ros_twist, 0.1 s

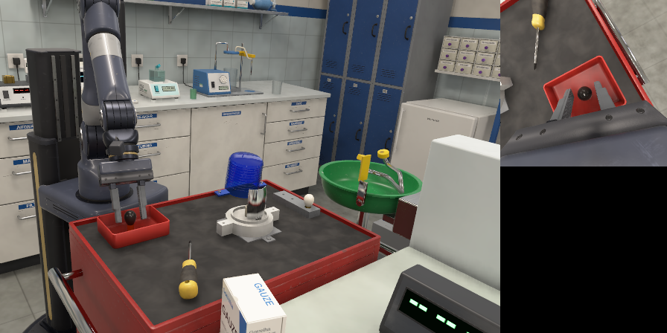R 397 -175 933, 43 -22 -88, -46 -89 -1, 42. Camera 1087 -727 1358, -54 78 -33, 81 59 7

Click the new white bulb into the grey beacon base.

twist: {linear: {x: 0.058, y: 0.099, z: 0.117}, angular: {x: -0.02, y: 0.08, z: 0.30}}
gripper: {position: 0.042}
